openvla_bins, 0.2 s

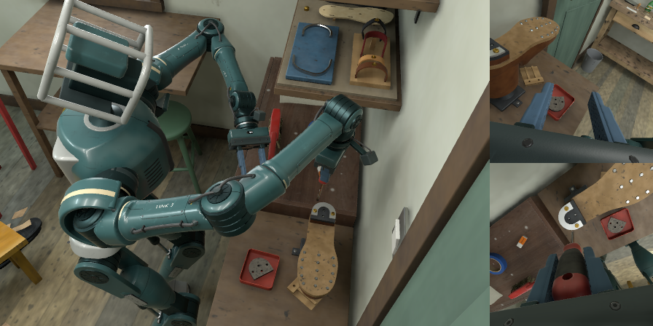R 202 20 1031, 2 58 82, -51 71 -49, 32. L 25 24 1173, 15 96 -24, -97 9 -22, 45. Base. Camera 1186, 0 -65 -76

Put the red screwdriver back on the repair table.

111 131 130 148 89 79 0 128 128 128 128 128 128 105 128 128 128
